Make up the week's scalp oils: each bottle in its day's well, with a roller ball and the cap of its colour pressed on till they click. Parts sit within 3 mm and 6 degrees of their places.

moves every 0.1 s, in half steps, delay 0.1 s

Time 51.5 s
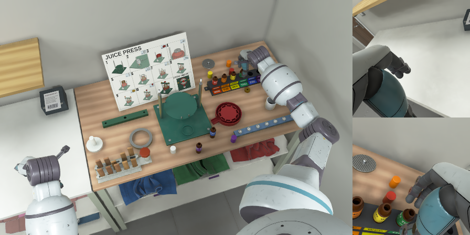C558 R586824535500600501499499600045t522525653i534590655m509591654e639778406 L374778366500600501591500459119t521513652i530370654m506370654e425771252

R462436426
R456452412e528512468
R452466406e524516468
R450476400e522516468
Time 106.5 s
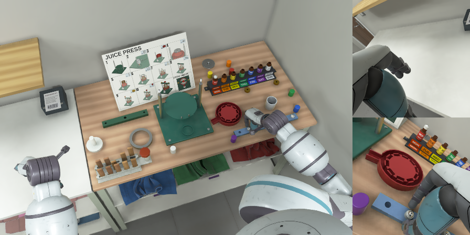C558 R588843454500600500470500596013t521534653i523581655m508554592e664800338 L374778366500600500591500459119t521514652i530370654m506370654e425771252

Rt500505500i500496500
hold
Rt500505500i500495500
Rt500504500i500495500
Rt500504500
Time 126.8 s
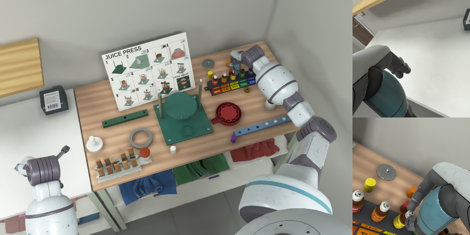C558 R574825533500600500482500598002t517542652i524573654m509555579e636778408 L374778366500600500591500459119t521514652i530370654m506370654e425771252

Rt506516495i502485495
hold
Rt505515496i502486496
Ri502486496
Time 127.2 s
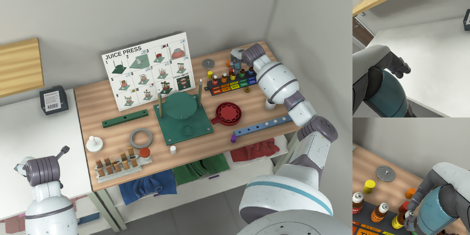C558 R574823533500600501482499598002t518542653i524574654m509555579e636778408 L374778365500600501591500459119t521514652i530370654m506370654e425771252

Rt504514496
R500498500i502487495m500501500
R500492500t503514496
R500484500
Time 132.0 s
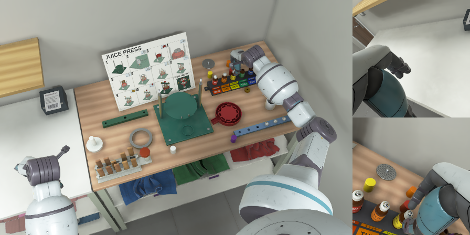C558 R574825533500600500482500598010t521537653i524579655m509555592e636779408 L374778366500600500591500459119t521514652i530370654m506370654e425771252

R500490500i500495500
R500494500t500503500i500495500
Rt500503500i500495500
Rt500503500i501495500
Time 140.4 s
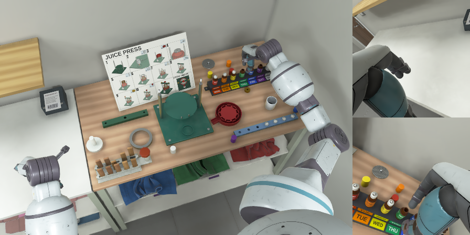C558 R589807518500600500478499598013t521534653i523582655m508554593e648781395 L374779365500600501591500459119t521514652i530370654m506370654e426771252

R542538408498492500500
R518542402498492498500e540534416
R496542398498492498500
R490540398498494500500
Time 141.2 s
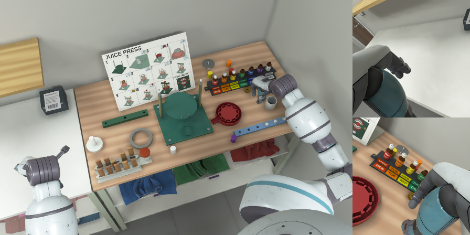C558 R598821479501600501469499595013t521534653i523582655m508554593e662794359 L374778366500600501591500459119t521514652i530370654m506370654e426770252

R556530414
R550530426
R536530446
R526528462
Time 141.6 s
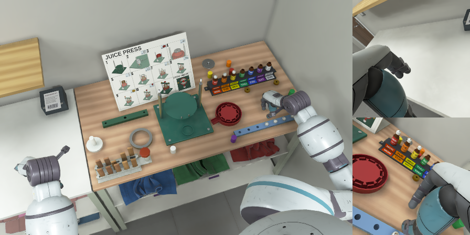C558 R609827464500600501468499595013t521534653i523582655m508554593e667796340 L374778365500600501591500459119t521514652i530370654m506370654e426770252

R514522480
R508514492
R502508498
hold
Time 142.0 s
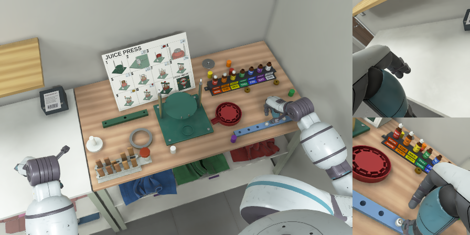C558 R611830461500600500468500595013t521534653i523582655m508554593e667797336 L374778366500600501591500459119t521514652i530370654m506370654e426770252

hold
hold
R502516502
R504532502
R504546502
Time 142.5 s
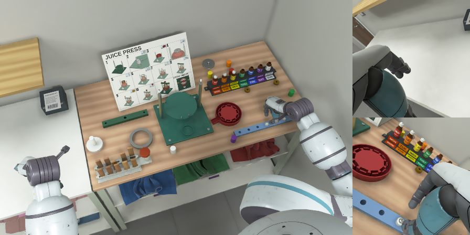C558 R611833462500600500468500595013t521534653i523582655m508554593e666797336 L374778365500600501591500459119t521514652i530370654m506370654e426770252

R502548502
R500544500
R498534500
R500520500
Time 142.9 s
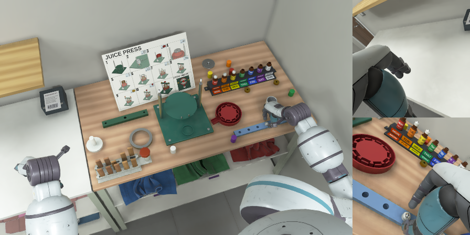C558 R611842462500600500468500595013t521534653i523582655m508554593e664800334 L374778366500600500591500459119t521514652i530370654m506370654e426770252

R500512500
hold
hold
R500500500
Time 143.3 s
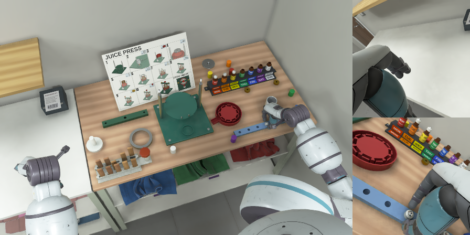C558 R611843462500600500468500595013t521534653i523582655m508554593e664801334 L374778366500600500591500459119t521514652i530370654m506370654e426770252

Rt500503500i500495500
Rt500504500i501494500
Ri501493500
Rt500504500i501493499
Rt500503500i501493499
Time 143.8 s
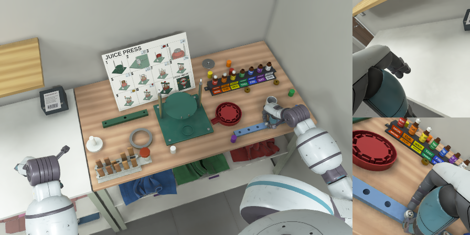C558 R611843462500600500468500595006t521538653i524576655m508554593e664801334 L374778366500600500591500459119t521514652i530370654m506370654e426770252

Rt500503500i501494499
Rt500502499i500497499
Rt501507498i501493498m501500497
Rt501511497i501489497m501499496
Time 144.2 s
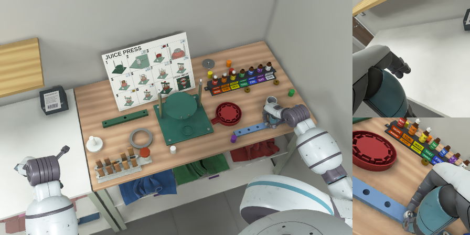C558 R611843462500600500468500595005t521539653i524573655m508554593e664801334 L374778365500600500591500459119t521514652i530370654m506370654e426770252

Ri502489496
Rt501511497i502488496m500500496
Rt501511497m500500496
Rm500500496
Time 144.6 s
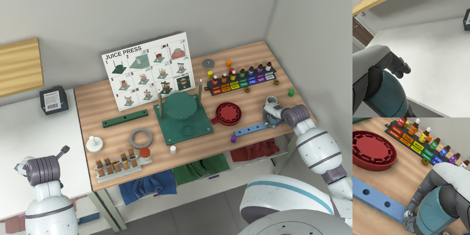C558 R611843462500600500468500595003t521540653i524573655m509554587e664801334 L374778366500600500591500459119t521514652i530370654m506370654e426770252

Rm500500496
hold
Rm500500496
R500496500
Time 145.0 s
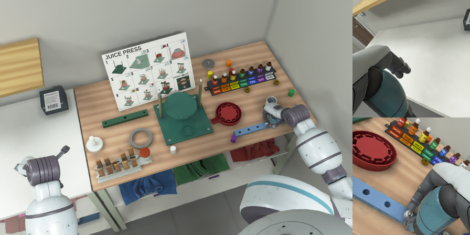C558 R611843462500600500468500595003t521540653i524573655m509554583e664801334 L374778366500600500591500459119t521514652i530370654m506370654e426770252

R500486500m500501497
R498470502
R496454510
R490436534500502500500m500501499
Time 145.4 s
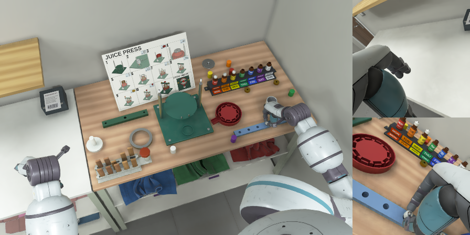C558 R611838462500600500468500595004t521540653i524573655m509555580e665799335 L374778365500600501591500459119t521514652i530370654m506370654e426770252

R484426558500504500500
R474426580500504500500
R470434592500504500500
R466442600500506500500
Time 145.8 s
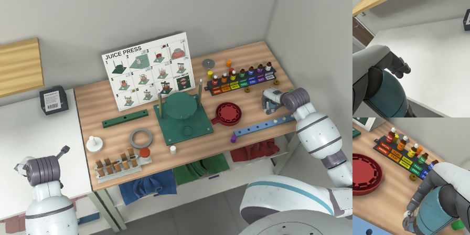C558 R607825474500600500471500596004t521540653i524573655m509556579e665796347 L374778365500600500591500459119t521514652i530370654m506370654e426770252

R466450602500506500500
R466456604500506498500
R466460604500506498500e470464604
R466466606502508500500e466462600
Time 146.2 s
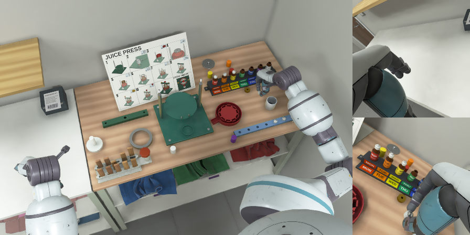C558 R599815497500600499475501597004t521540653i524573655m509556579e658789376 L374778365500600500591500459119t521514652i530370654m506370654e426770252

R466472608502506500500
R464478610502506500500
R464482610502506500500
R466494604502506500500
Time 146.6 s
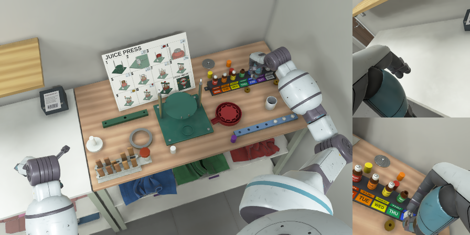C558 R593810516500600499479501598004t521540653i524573655m509556579e651783391 L374778366500600501591500459119t521514652i530370654m506370654e425771252

R470504594
R478514572504504498500
R486520550
R492520528
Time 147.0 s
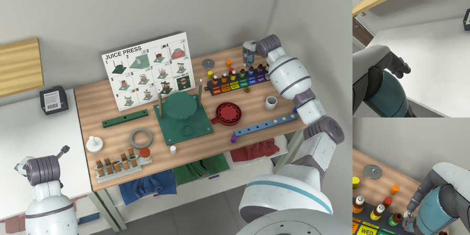C558 R587812535500600499482501598004t521540653i524573655m509556579e640774407 L374779366500600500591500459119t521514652i530370654m506370654e425771252

R496516514
R498510504
hold
hold
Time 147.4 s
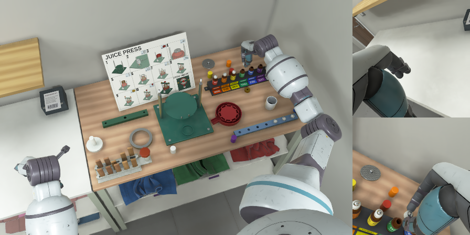C558 R586814536500600500482500598004t521540653i524573655m509556579e639774408 L374778366500600500591500459119t521514652i530370654m506370654e425771252

hold
R502516502
R502532504
R502542504
R500538502
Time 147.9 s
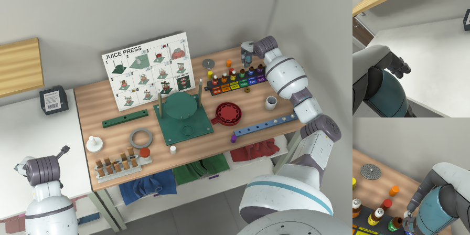C558 R587817537500600500482500598004t521540653i524573655m509556579e638775408 L374778365500600501591500459119t521514652i530370654m506370654e425771252

R502530502e500504498
R500520500
R500514500
R498512500
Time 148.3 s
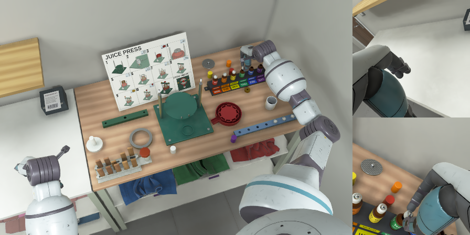C558 R587823537500600500482500598004t521540653i524573655m509556579e638777407 L374779366500600500591500459119t521514652i530370654m506370654e425771252

R500510500
R500510500
hold
hold
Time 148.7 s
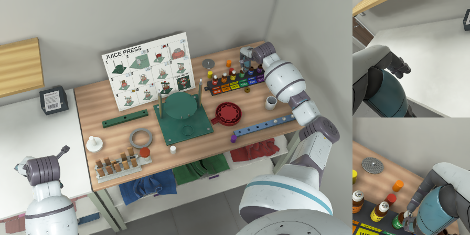C558 R587825537500600500482500598004t521540653i524573655m509556579e638777407 L374778366500600500591500459119t521514652i530370654m506370654e425771252

hold
R500504500t503520494i504480493m500500501
R500508500t505532487i506469486
R500512500t505536485i506466484
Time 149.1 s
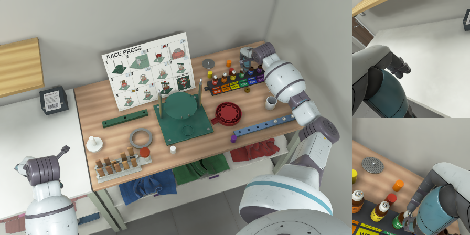C558 R587826537500600500482500598003t521541653i525572655m509556580e638778407 L374778365500600501591500459119t521514652i530370654m506370654e425771252

R502516500i506466483m500500499
R502520500
R502526500
R502530500
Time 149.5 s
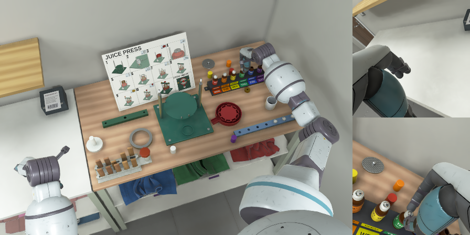C558 R587826537500600501482499598002t520542652i524572655m509556579e637778407 L374778365500600501591500459119t521514652i530370654m506370654e425771252

R502532500
hold
L500500506
hold
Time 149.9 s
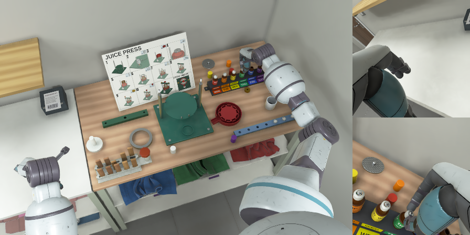C558 R586826537500600501482499598002t520542652i524572655m509556579e637778407 L374778365500600501591500459119t521514652i530370654m506370654e425771252

hold
R504514502t505531488i506467485
R504500500t505526491i505473489
R502490502t504522493i504476491
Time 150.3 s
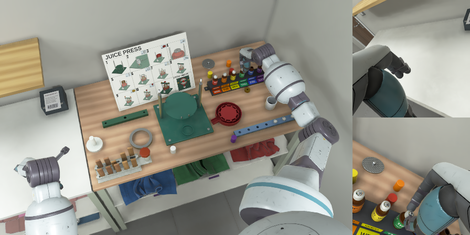C558 R587826537500600501482499598002t520542652i524572655m509556579e637778407 L374779365500600501591500459119t521514652i530370654m506370654e425771252

R500482500t503519494i503479492
R500482500t503518494i503481493
Rt503517495i503483494
Rt503516495i503484494
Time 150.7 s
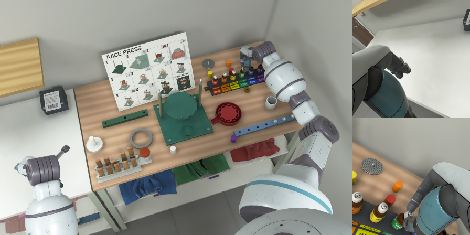C558 R587824537500600500482500598003t520540653i524572655m509556579e638777407 L374778366500600501591500459119t521514652i530370654m506370654e425771252

R500500500t503515496
Ri503485495
R500496500t502514496i502486495
R500488500
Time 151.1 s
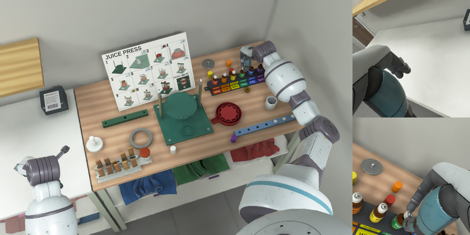C558 R587823537500600500482500598004t520540653i525572655m509556579e638777407 L374778366500600500591500459119t521514652i530370654m506370654e425771252

R500478500
R500472500
R500472500
R500476500i502487496
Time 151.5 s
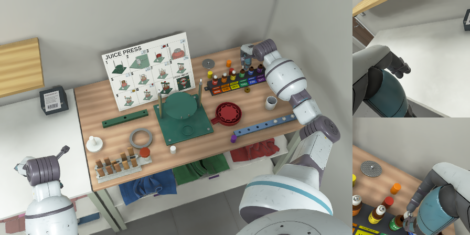C558 R587819537500600500482500598004t520540653i524572655m509556579e638776408 L374778365500600501591500459119t521514652i530370654m506370654e425771252

R500486500
hold
hold
hold
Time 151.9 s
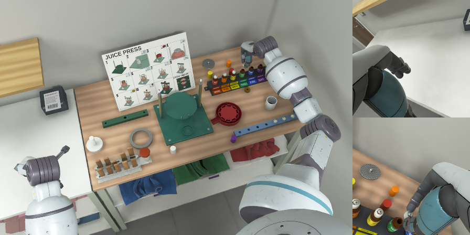C558 R587816537500600500482500598004t520540653i524572655m509556579e638775408 L374778365500600501591500459119t521514652i530370654m506370654e425771252

R500508500
R500516500e502498500
R500528500
R500532500
R500530500
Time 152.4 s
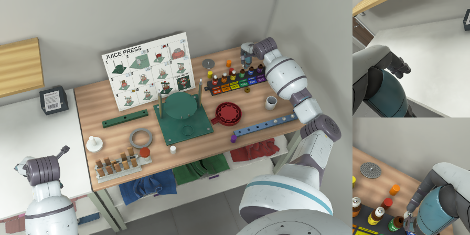C558 R587819537500600500482500598004t520540653i524572655m509556579e639775408 L374778365500600501591500459119t521514652i530370654m506370654e425771252

R500522500
R500516500
R500514500
R500510500
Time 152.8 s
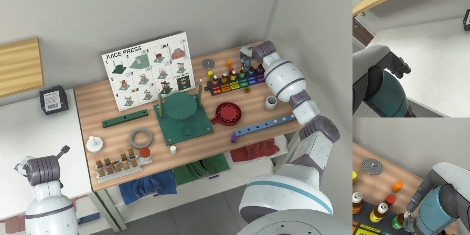C558 R587824537500600500482500598004t520540653i524572655m509556579e638777407 L374778365500600500591500459119t521514652i530370654m506370654e425771252

R500508500
hold
hold
hold
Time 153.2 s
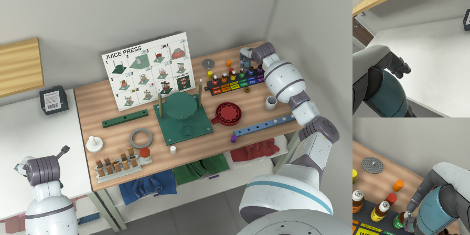C558 R587826537500600500482500598004t520540653i524572655m509556579e638777407 L374778365500600500591500459119t521514652i530370654m506370654e425771252

R500504500t503518495i503483494
R500508500t504529489i505472487m500500501
R500514500t505535485i506465483
R500520500t505535485
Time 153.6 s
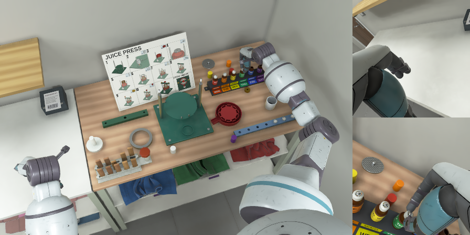C558 R587826537500600500482500598003t520541653i525572655m509556579e637778407 L374778365500600501591500459119t521514652i530370654m506370654e425771252

R502526500t506536485i506465483m500500499
R502532500
R502536500
R504538500
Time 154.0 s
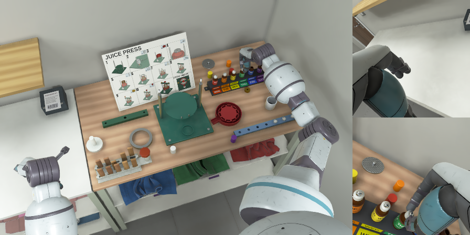C558 R586826537500600501482499598002t518542652i525572655m509556579e637778407 L374778365500600501591500459119t521514652i530370654m506370654e425771252

hold
R504536500
hold
hold
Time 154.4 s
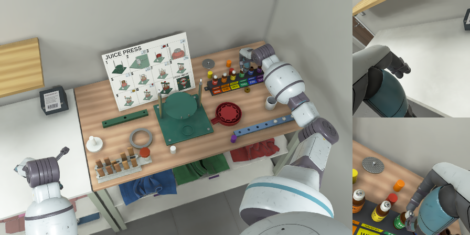C558 R586827537500600501482499598001t517542652i525571655m509556579e637778407 L374779365500600501591500459119t521514652i530370654m506370654e425771252

R504518502t508532487i505467484
R504500502t507526491i504473488m500501498
R502490502t507519494i503479492m500501497
R500480500t506513497i501486495
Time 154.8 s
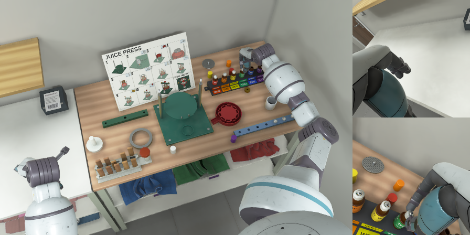C558 R587826537500600500482500598002t517542652i526572655m509556577e637778407 L374779365500600500591500459119t521514652i530370654m506370654e425771252

R500480498t505513497m499500500
hold
Rm500499502
hold
